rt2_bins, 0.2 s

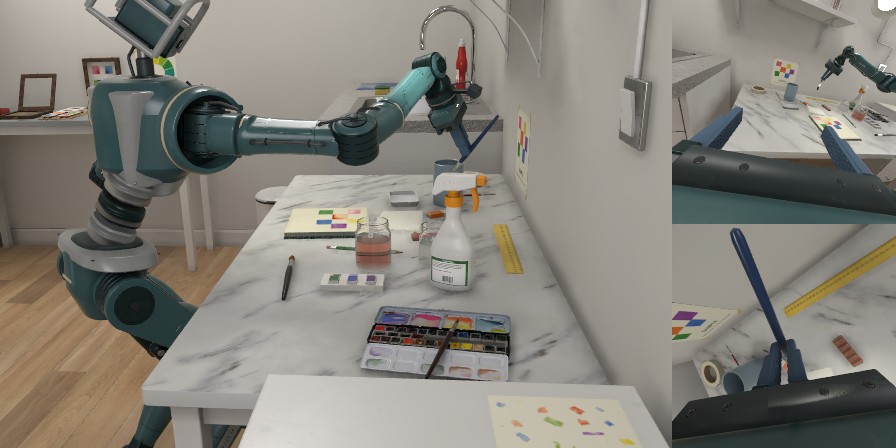R 597 -440 198, 42 -17 -89, -84 -46 -30, 9. L 438 326 205, 55 -83 -7, -84 -55 1, 110. Base. Camera -558 -1438 507, 58 75 -31, 79 -62 -3

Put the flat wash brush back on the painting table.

0 134 133 106 165 137 87 255 128 128 128 128 128 128 0 128 128 128
